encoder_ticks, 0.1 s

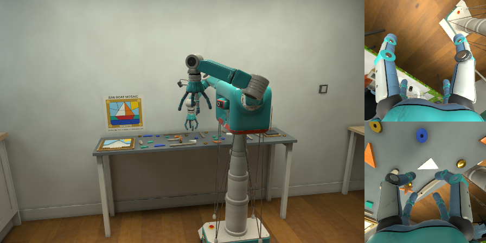R joints 29 99 -66 129 73 -55 -49, 253 -449 122, -1 -1 -100, -6 100 -1, 54, tips 0 -34 123, 34 0 123, 0 34 123, -33 0 123. L joints 92 92 -62 99 -68 110 -57, 387 428 485, 0 0 -100, 0 -100 0, 126, tips 0 73 123, 73 0 123, 0 -73 123, -73 0 123. Torso joints 550. Base. Camera 606 1596 738, -13 -96 -26, -99 14 -2
2381,3178,1299,3516,2881,1417,1492,54,0,-34,123,34,0,123,0,34,123,-33,0,123,3091,3090,1339,3178,1273,3299,1402,126,0,73,123,73,0,123,0,-73,123,-73,0,123,550,0,0,2048

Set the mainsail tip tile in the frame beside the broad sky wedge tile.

2383,3175,1300,3512,2884,1413,1489,54,0,-34,123,34,0,123,0,34,123,-33,0,124,3090,3086,1338,3173,1271,3299,1401,126,0,73,123,73,0,123,0,-73,123,-73,0,123,550,-13,0,2048
